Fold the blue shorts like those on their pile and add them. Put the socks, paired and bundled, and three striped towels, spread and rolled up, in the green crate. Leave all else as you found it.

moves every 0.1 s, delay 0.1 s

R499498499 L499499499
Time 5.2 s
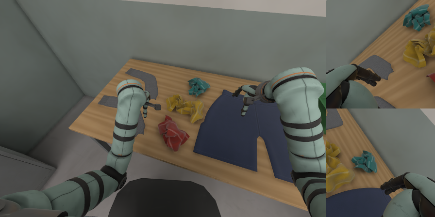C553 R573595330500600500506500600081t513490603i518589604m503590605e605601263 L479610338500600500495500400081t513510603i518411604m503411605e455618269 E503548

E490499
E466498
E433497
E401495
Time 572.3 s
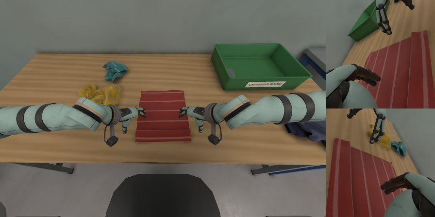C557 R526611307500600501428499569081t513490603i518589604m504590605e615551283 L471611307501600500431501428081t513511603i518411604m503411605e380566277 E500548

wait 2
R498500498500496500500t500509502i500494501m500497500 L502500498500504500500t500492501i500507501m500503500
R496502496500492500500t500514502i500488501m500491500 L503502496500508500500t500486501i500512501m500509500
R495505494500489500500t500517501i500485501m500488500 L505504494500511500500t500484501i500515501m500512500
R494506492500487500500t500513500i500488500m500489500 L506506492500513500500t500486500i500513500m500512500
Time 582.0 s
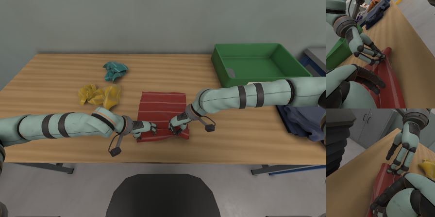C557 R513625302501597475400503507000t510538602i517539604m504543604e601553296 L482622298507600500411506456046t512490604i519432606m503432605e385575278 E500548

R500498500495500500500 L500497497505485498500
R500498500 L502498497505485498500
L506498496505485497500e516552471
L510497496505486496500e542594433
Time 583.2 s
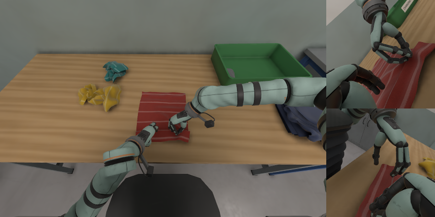C557 R513624302501595469400503507000t510533603i518539604m503544605e600554296 L488622297509596525463527411045t512490604i517433605m503432605e428625224 E500548

L505509499503488498500
L504512500502490499500
L502512500501494500500
L500508500
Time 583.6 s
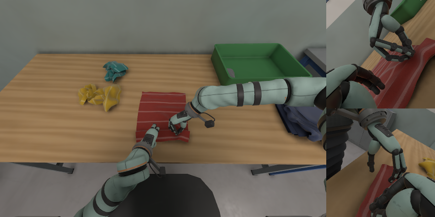C557 R513624302501595469400503507000t510533603i518539604m503544605e600554296 L490626298507595530479531407045t512490604i517433605m503432605e431625221 E500548

Rm500499500 L499503500
L500500499
hold
hold
B496500500
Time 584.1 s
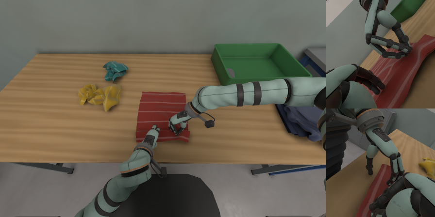C557 R513624302501595469400503507000t510533603i518539604m503543605e600554296 L490628298506595530480531407045t512490604i517433605m503432605e430625220 E500548

B483500500
B468501500
B458501500
B456501500
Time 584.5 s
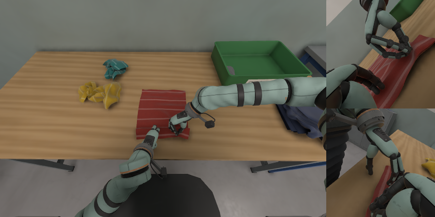C557 R513624300500595469400503507000t510533603i518539604m503543605e600553293 L490628296506595529480530407045t512490604i517433605m503432605e430624217 E500548

B462501501
R500501504499500500500 B475500501
hold
R500502506
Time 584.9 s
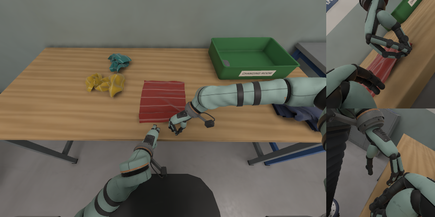C556 R513624304501595470400503507000t510533603i518539604m503543605e600555300 L490628299506595531480532407045t512490604i517433605m503432605e430625224 E500548

hold
hold
L499497495
hold
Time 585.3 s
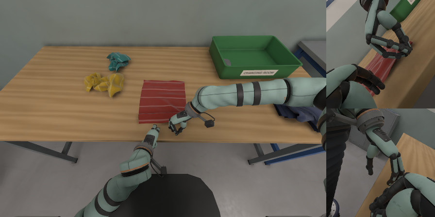C557 R513624302500595469400503507000t510533603i518539604m503543605e600554295 L490628297506595530480530407045t512490604i517433605m503432605e430625219 E500548

hold
hold
hold
hold
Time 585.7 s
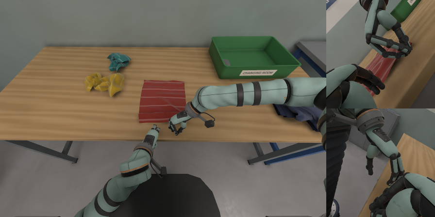C557 R513624302500595469400503507000t510533603i518539604m503543605e600554296 L490628298506595530480531407045t512490604i517433605m503432605e430625221 E500548

R502497498502504500500t501501499i501503501m500501500 L497497499t500502500i500497500m500497500
R504496498504508500500t501491501i502513503m500510501 L494496501501499500500
R507495499506511499500t501479501i502525503m500521501 L492495503502498500500
R508496499507514499500t501474501i501531502m500522500 L491495504502498500500
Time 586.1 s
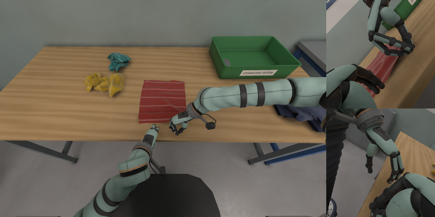C557 R514624302499596472401502513000t511532603i519541605m503545605e602552295 L489627298506595531480531407048t512491604i517431605m503430605e430625220 E500548

R508495499507515499500i500523500m500516500 L490495504501498499500
R507495499507515500500t501490499i499515498m500511499 L490495504501497499500
R506496500507515500500i499509498 L491495505502497500500
R505497501507515499500t501499500i499503498 L492495505502498500500
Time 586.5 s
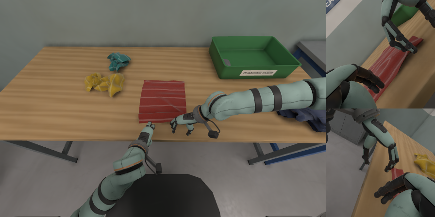C557 R517622303495598483406501534047t512508604i519568608m503567606e607548291 L485626300506594533484533407049t512491604i517430605m503429605e428624220 E500548

R505497501507515499500i499500498 L493496505502498500500
R504497501508515500500t501500501 L493497505502497500500
R503498501508516500500 L495497505502497500500
R502498502508516499500t500501500 L496497505
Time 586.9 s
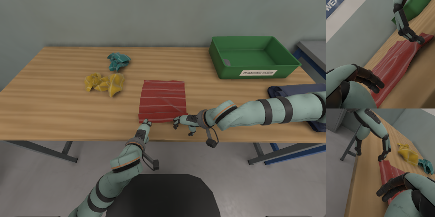C557 R520621304493600495416497555051t512507604i518571605m503571605e612555286 L482624303505593535488536407049t512491604i517430605m503429605e427624221 E500548

R500499502507515500500 L497498505501498500500
R499499502507515501500 L499499506502498499500
R499499502508515502500 L500499505
R498500502508515503500e494523497 L499499505501500500500
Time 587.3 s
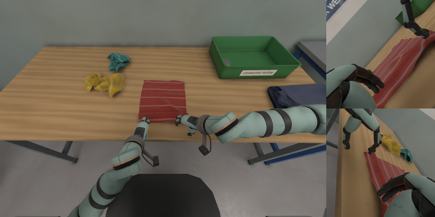C557 R520621305493600506430491570050t513508604i518571605m503571605e612564284 L481624306504593537490537408049t512491604i517430605m503429605e428625222 E500548

R497501503507515503500 L499499505501500500500
R497501504507515503500 L499499504502500500500
R496502504508515503500 L499500505e496501507
R496502505508515503500 L500500505501500500500e496501508
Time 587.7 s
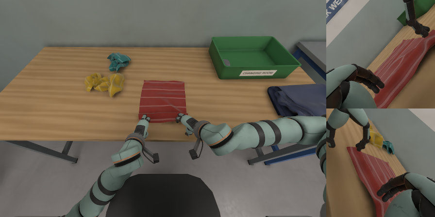C557 R519622308491598520451478584050t513508604i518571605m503571605e609575282 L481624309504592539491540409049t512491604i517430605m503429605e427625224 E500548

R496503506507515503500 L500499506501500500500
R496503507507515503500 L500499507502500500500
R496504508508515503500 L499501508
R496504510508514503500 L499501509
